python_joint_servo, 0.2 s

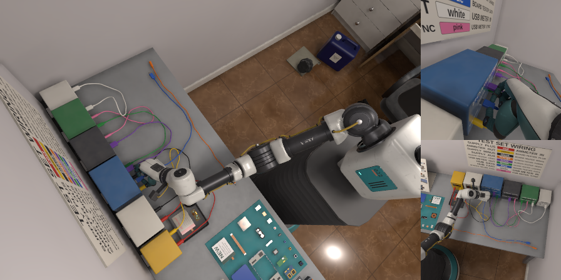R joints 45 13 49 -30 -64 95, 655 -469 84, 42 -4 -91, 5 -100 7, 4, tips 18 33 106, 18 60 108, 6 45 63, -10 43 55, -22 42 50. Torso joints 334. Base. Camera 691 -297 1118, -32 -13 -94, -79 59 18
arm.servo_j([0.791, 0.231, 0.848, -0.521, -1.123, 1.653])
arm.gripper.move(0.004)
arm.move_thumb(0.018, 0.033, 0.106)
arm.move_index(0.018, 0.060, 0.108)
arm.move_middle(0.006, 0.045, 0.063)
arm.move_ring(-0.010, 0.043, 0.055)
arm.move_little(-0.022, 0.042, 0.050)
torso.move(0.334)
base.move(0.000, 0.000, 0.000)

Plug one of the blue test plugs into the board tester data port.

arm.servo_j([0.808, 0.224, 0.815, -0.544, -1.115, 1.682])
arm.gripper.move(0.000)
arm.move_thumb(0.020, 0.046, 0.100)
arm.move_index(0.021, 0.046, 0.100)
arm.move_middle(0.007, 0.045, 0.063)
arm.move_ring(-0.011, 0.043, 0.055)
